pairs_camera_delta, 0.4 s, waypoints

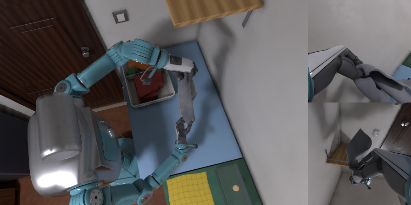R 175 92 920, 35 -56 -75, -48 -80 38, 0, tips 15 37 126, 21 53 126, 5 50 125. L 136 -93 713, 43 36 83, -90 11 42, 3, tips 12 -31 125, 22 -50 125, 2 -50 126. Base. Camera 2044, -7 -37 -93

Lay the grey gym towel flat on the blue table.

R: position x=+0 y=+3 z=-69 rotation rx=-17.6 ry=-21.1 rz=+6.1 thumb thumb_x=+3 thumb_y=+31 thumb_z=-14 index index_x=-2 index_y=-21 index_z=-10 middle middle_x=+0 middle_y=-9 middle_z=-5 | L: position x=-5 y=-45 z=+63 rotation rx=+0.7 ry=+5.2 rz=+3.7 grip=-3 thumb thumb_x=+5 thumb_y=-30 thumb_z=-12 index index_x=-4 index_y=+19 index_z=-9 middle middle_x=+3 middle_y=+11 middle_z=-6 | base forward=+0 left=+0 turn_left=+0.0
